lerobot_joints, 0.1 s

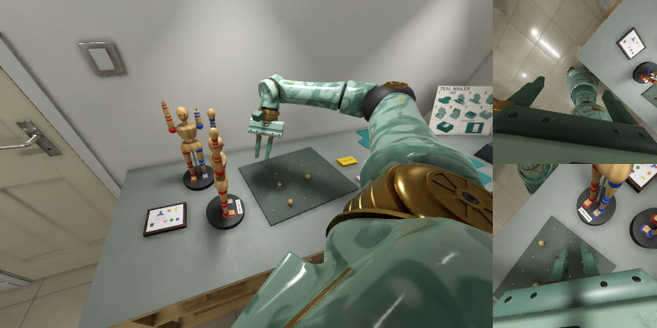R joints 107 78 -104 92 -100 110 -140, 411 -422 181, -19 37 -91, 89 46 0, 24. L joints 144 43 -110 108 162 -114 97, 417 200 381, 0 0 -100, 0 -100 0, 110. Torso joints 310. Base. Head -46 42. Camera 135 -60 552, 52 -53 -67, -72 -70 0
{"right_j1.pos": 107.2, "right_j2.pos": 77.8, "right_j3.pos": -104.1, "right_j4.pos": 92.3, "right_j5.pos": -100.1, "right_j6.pos": 110.1, "right_j7.pos": -140.1, "right_grip.pos": 22, "left_j1.pos": 143.6, "left_j2.pos": 43.1, "left_j3.pos": -109.7, "left_j4.pos": 107.6, "left_j5.pos": 161.9, "left_j6.pos": -114.0, "left_j7.pos": 97.2, "left_grip.pos": 100, "t1.pos": 309.7, "forward.pos": 0.0, "left.pos": 0.0, "turn_left.pos": 0.0, "pan.pos": -45.8, "tilt.pos": 42.3}

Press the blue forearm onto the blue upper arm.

{"right_j1.pos": 103.4, "right_j2.pos": 81.1, "right_j3.pos": -106.7, "right_j4.pos": 93.3, "right_j5.pos": -102.1, "right_j6.pos": 108.0, "right_j7.pos": -151.7, "right_grip.pos": 22, "left_j1.pos": 143.6, "left_j2.pos": 43.1, "left_j3.pos": -109.7, "left_j4.pos": 107.6, "left_j5.pos": 161.9, "left_j6.pos": -114.0, "left_j7.pos": 97.3, "left_grip.pos": 100, "t1.pos": 309.6, "forward.pos": 0.0, "left.pos": 0.0, "turn_left.pos": 0.0, "pan.pos": -45.8, "tilt.pos": 42.3}
